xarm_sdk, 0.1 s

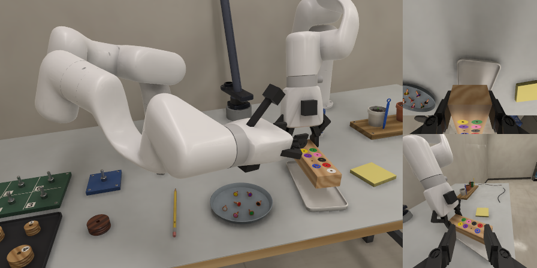R 550 -177 192, -25 94 -22, 97 22 -14, 48. L 434 -43 86, 23 -10 -97, 28 96 -3, 56. Camera 1022 -534 482, -85 31 -43, 37 92 -8
right.set_servo_cartesian([549.6, -177.0, 192.2, -147.7, -74.9, 71.5])
right.set_gripper_position(457)
left.set_servo_cartesian([434.1, -42.6, 86.1, -178.1, 14.2, 164.3])
left.set_gripper_position(531)

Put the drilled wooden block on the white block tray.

right.set_servo_cartesian([549.5, -176.5, 192.9, -147.9, -74.8, 71.8])
right.set_gripper_position(703)
left.set_servo_cartesian([435.5, -29.7, 56.1, -180.0, 15.4, 158.3])
left.set_gripper_position(324)
